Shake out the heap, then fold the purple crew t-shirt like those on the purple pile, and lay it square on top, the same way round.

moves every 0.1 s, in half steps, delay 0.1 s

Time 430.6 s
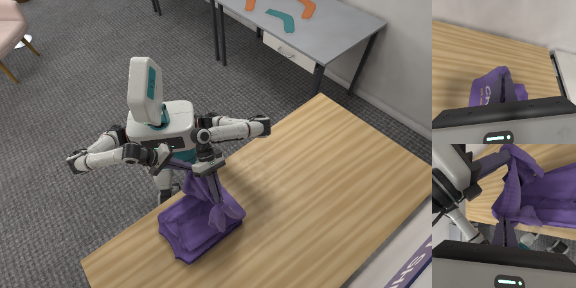C555 R452750395564575519433566466003e342730396 L482754358520574436434462435006e529735434

R473532481510506510500 L475530481507490503500
R475534481508506510500 L477534481507490505500
R477534481508506510500 L479534482507490505500
R477536483508506510500 L481534484507490503500
R477536483509506508500 L480534486506490503500
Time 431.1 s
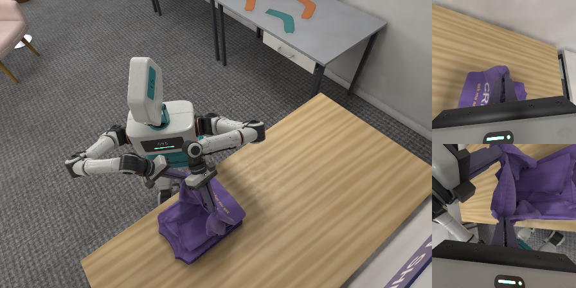C555 R444760389557579522425561477003e338734394 L475764353523580445443466425006e521734425

R482530486509506506500 L484528487504490503500
R489522492505504505500 L489520492504494503500
R494512497 L496510497
hold
L500500500500498500500
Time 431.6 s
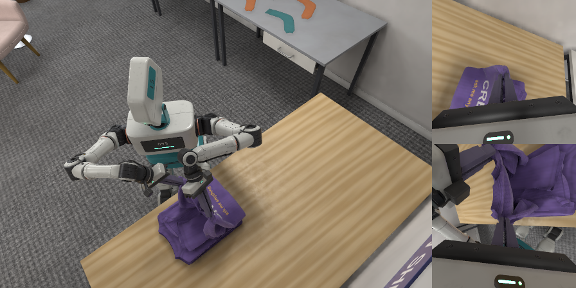C555 R441765387555580523422560481003e337737393 L473768351524582448447466422006e519734422

hold
R500500500502500500500
hold
hold
hold
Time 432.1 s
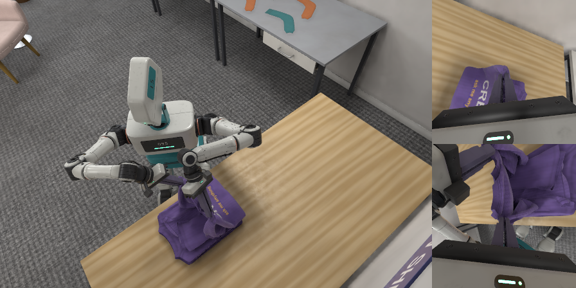C555 R441765387555580524422560482003e337737393 L473768351525582448448466422006e518734422

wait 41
R494506497502502502500 L497506495502498500500
R489514492505504505500 L491514492504494501500
R482522486506504509500 L486522487506492501500
R479528484508506512500 L481526484506490501500
R479532484510508512500 L479528484506488501500
R477532481510508512500 L479530484506488501500
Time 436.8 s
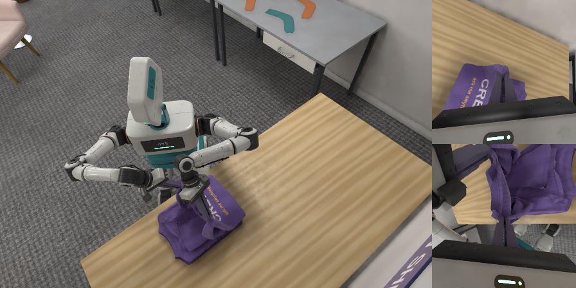C555 R437770384551582526417555488003e337739392 L469773348527585454453470417006e512735416

R477532481510506512500 L481530482506488501500
R477532483508506512500 L481530484506488501500
R479532484508506512500 L481530484506490501500
R477532483510506512500 L481530484508490501500
R479532484510506512500 L481530484508488501500
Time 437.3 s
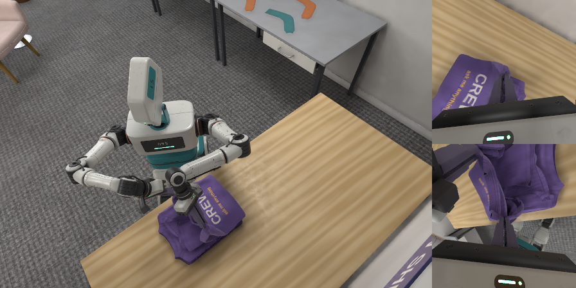C555 R431779380543585530411546497003e337742391 L464781343531587462462475411006e503737410

R479532484508508512500 L479530484506488501500
R479532484508508512500 L478528486504490503500
R477532483508506512500 L481528484504492503500
R479532484508506512500 L481530484504492503500
R479532484508506514500 L479532484504490501500
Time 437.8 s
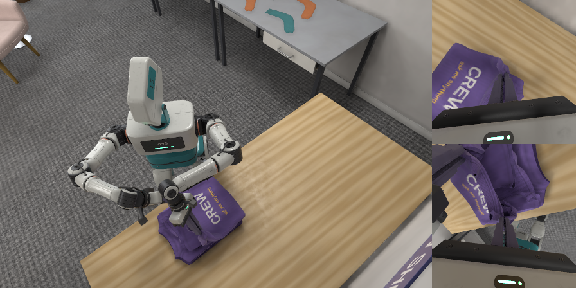C555 R426787376537586535408538506003e338744390 L459788339532590470471479407006e496740405

R479532484508506514500 L479530484502490500500
R478532486506506511500 L480528486502492502500
R484526489504506509500e502504498 L484522489502494502500
R487518491503504507500e504500499 L489516492502494500500
R495510495e504500499 L495508495502496500500
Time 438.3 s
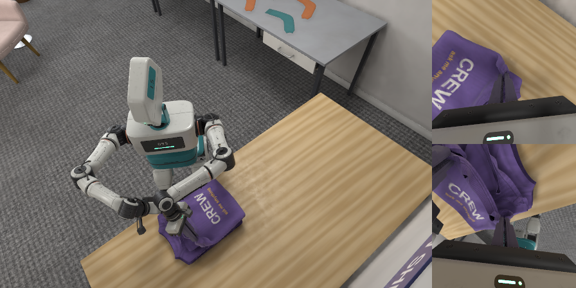C555 R420795372530587538405527513003e339747389 L454796335533591475478481404006e488744401

Re502500498
R500500500502500500500 L500500500
hold
hold
hold
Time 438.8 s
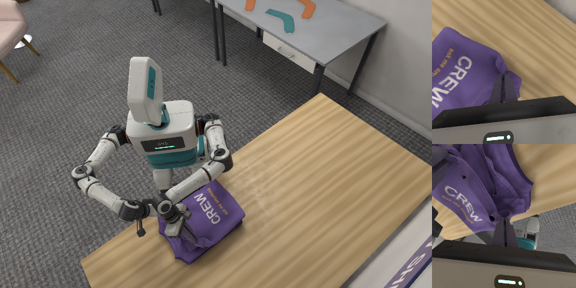C555 R420796371529587539404526514003e340747388 L453797335533591476480482404006e487744400

hold
R498500500 L500500500
R494504497500502502500 L494504497
R491508494499502504500 L489508494502498500500
R485514491501502506500 L483514491504496499500
R484520489503502507500 L480518488506496499500
R482526486503502507500 L480520486
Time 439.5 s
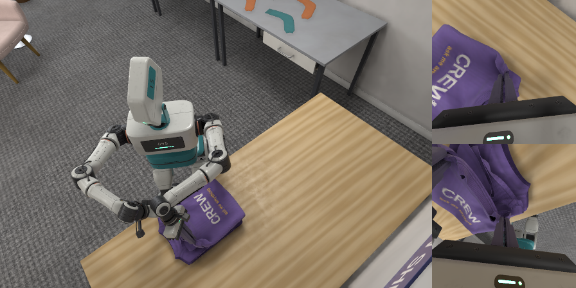C555 R418798370527588539404523515003e340747388 L451799334533592478481484403006e483745399

R484528489500502508500 L482522486502498500500
R485528491500502508500 L484524489502496500500
R485526491503500507500 L485526491502496500500
R489522492503500505500 L489522492502498500500
R494518497 L493516495
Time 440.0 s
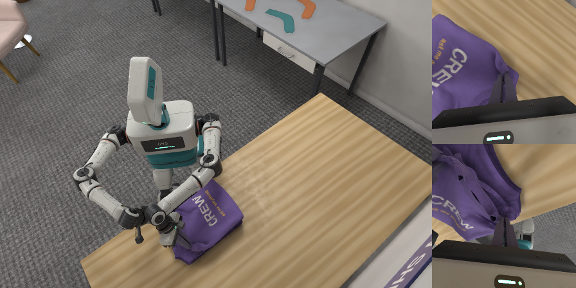C555 R413805367522589541403517517003e341750387 L446805330534592482484487402006e474750397

R496510499500500502500 L496508499
L498502500
L500500500500498500500
hold
hold
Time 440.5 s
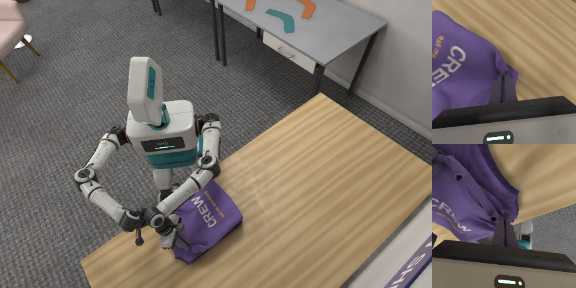C555 R413807366521589541403515517003e341751387 L445807330534592483485488402006e473751397

hold
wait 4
R500500500497502495500
R500502500494504489500 L500500498502500500500
R498502500491506484500 L498500498502500498500
R498502500488506479500
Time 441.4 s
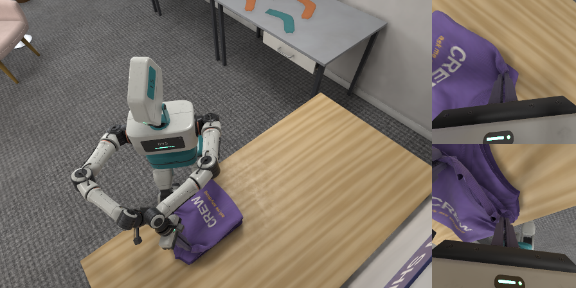C555 R413808366527589538404521518003e337751388 L445807330534593484484488402006e472751397

R500500500486506475500 L500502500500498498500
R500500502486508475500 L500502500502498498500
R498500502486508475500 L498502498
R498500500484506475500 L498502498500500498500
R498500500486506475500 L500502498500500498500
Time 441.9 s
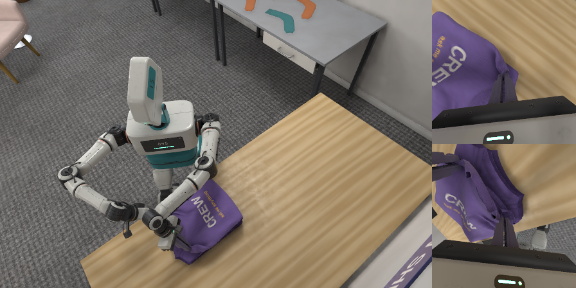C555 R412808366548584523413545519003e320755392 L445808329536592485485490402006e469752396

R498498500486508477500 L500502498502498498500
R498496500486508477500 L498500498502498498500
R498498502486506477500
R498498502488504479500 L500502500500500498500
R500498500493504484518 L500502498500500498516
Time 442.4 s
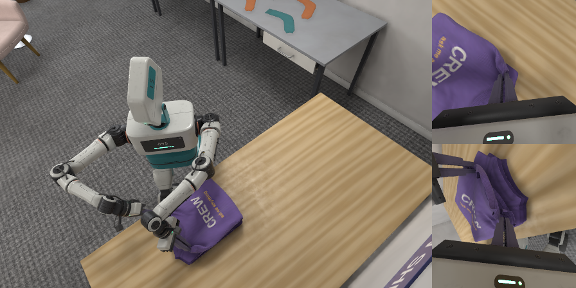C555 R412807367567574509426565517003e305761400 L445808329537592486485491401006e467752396

R500498500495502493500
L500500498
R500498500 L500500498
L499500496
R500496498 L499500494
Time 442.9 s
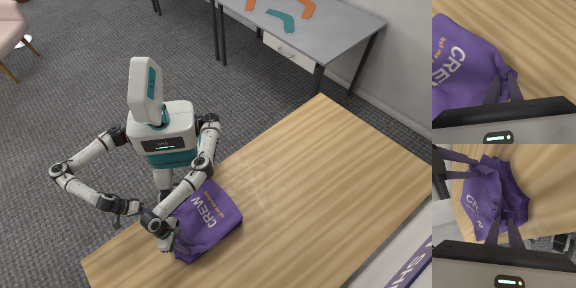C555 R412807367570571506429569516021e301763403 L445808328538591487485492401022e465752396

R500496500 L499500494
R500496500 L499500494
R498498500 L499500494
R492500500 L496500489496504501500
R484504501 L494500480491506504500
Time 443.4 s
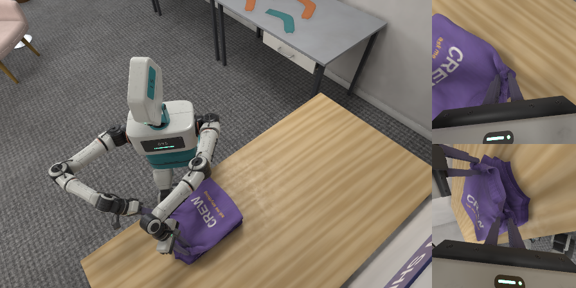C555 R411806367570571506429569516021e301763403 L444808326538591485484491402022e463753397

R475504501 L491498472487510506500
R467504500e480500519 L487500463482514507500
R464502499e480498521 L487500461482514507500
R465498500 L489498463485514505500
R465496500498496502500 L489494471487514502500
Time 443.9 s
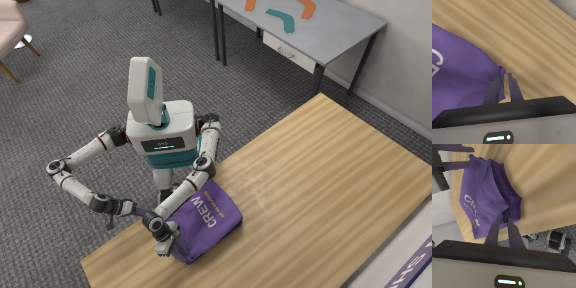C555 R403807366570571506429569516021e295763408 L441808317530590469474476406022e468753396

R465492500495492505500 L490488480490514500500
R470482498492492509500 L490480488494512501500
R478474498492492509500 L491472492498508502500
R484470499492490509500 L494466499500506500500
R488468500493490507500 L494466501500506500500
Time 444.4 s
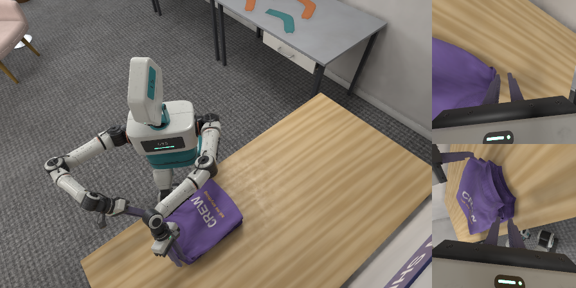C555 R395801366565576506424565506021e294761410 L439802314527588462465472411022e469750397

R492466500493492507500 L496464501500506500500
R494466501493494507500 L496464501500506500500
R496474499495496505500 L498472502
R498480500 L500482502500502500500
R500490500500498502500 L500490500
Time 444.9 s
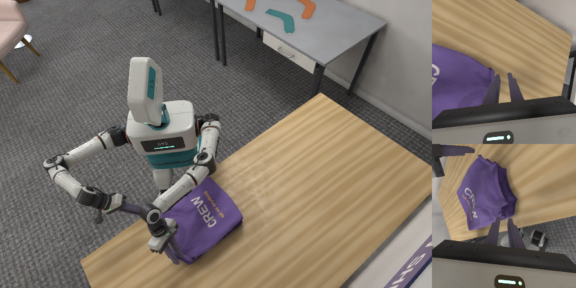C555 R394794366561579505421561499021e296757409 L438794314525588460462471412022e469746398

hold
hold
hold
R496488501498498500507 L499484508500504500507
R489474502496494501522 L501464518500510498522
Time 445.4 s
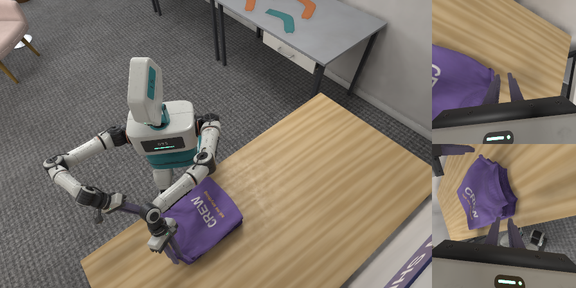C555 R394793366561579506421561498021e296756409 L438793314525588460461472412022e469746398

R481460503491490504500 L502444531501516496500
R479454504489488506536 L504434542501518496536
R477452504489488506500 L506438554501520496500
R477456506489488506516 L508448565502520498512e562458526
R478462506489486506500 L513456572502520500500e568464529
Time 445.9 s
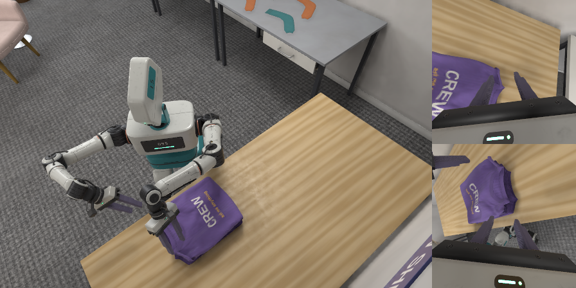C555 R388780367556582504419556483067e296752410 L439777327520588456445473421068e482735404

R478466506491488506510 L516462576502518502510
R480470506493488507500 L516468576502516502500
R482470507493488505509 L518468577502516502509
R482472507491488504500 L520472579502516502500
R484476507491490504509e501484506 L523476580502516502508
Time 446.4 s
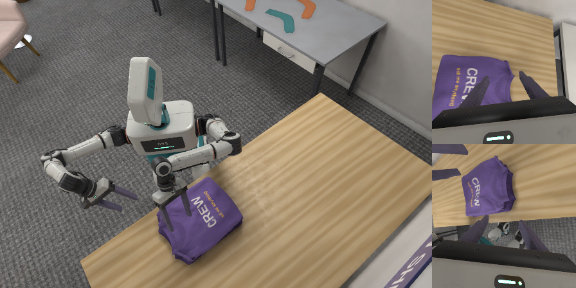C555 R383773369552585503419551471086e297749411 L443768346512588453434472430087e497731411

R485480505493490505500e501484506 L524478578502514500500
R485482505493490505508 L525480580502514500508
R487484504493490505500 L525484580502514502500
R489486504493492505508 L527486581504514503508
R491488504493492505500 L527488581504514503500
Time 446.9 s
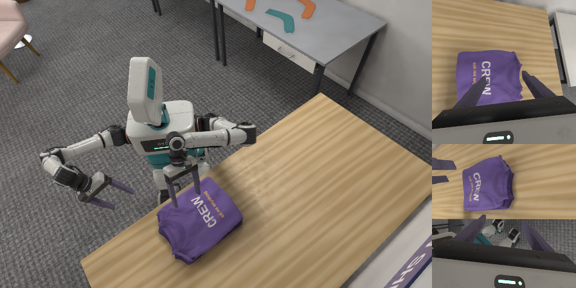C555 R379767370549587502420545459111e297746412 L450762368504588452425470440111e513730421

R491490504495492505507 L527490581502512500507
R493490505495492503500 L529492581502512500500
R493492505493492503506 L532494579502512502507
R493496505493492503500 L532494579502512502500
R495498505495492505504 L530496579504510501503
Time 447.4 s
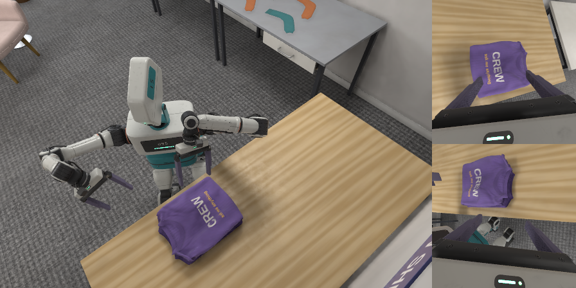C555 R377765371545589500422539451124e297744413 L458760390497587451419469450125e526732432

R495498503495494503500 L525498564504508501500e531508542
R498498502496496501500 L516500546502506500500
L508500524502504500500
hold
hold
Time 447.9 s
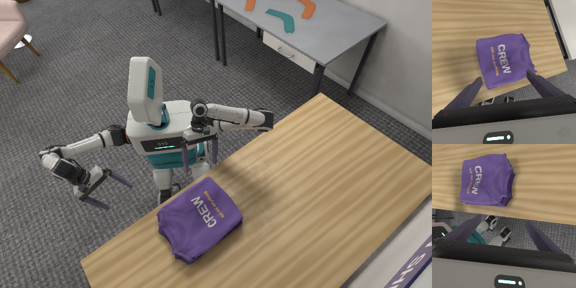C555 R376764372544590499424536446128e297744413 L463759402493588452416469455128e533735442

hold
L500500500
hold
hold
hold
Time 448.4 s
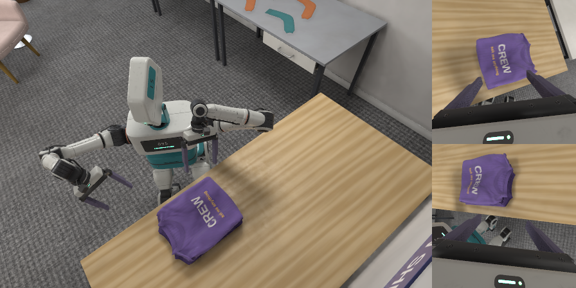C555 R376764372544590499424536447128e297744413 L463759402493588453416470455128e533735442

hold
hold
hold
hold
hold
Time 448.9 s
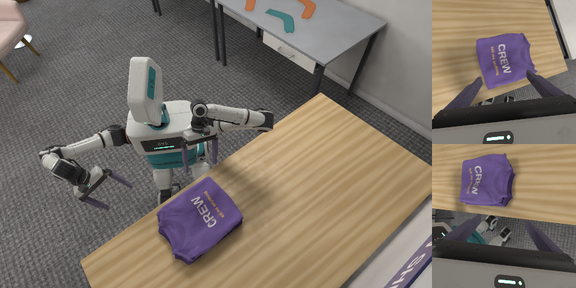C555 R376764372544590499424536447128e297744413 L463759402493588453416470454128e533735442

done
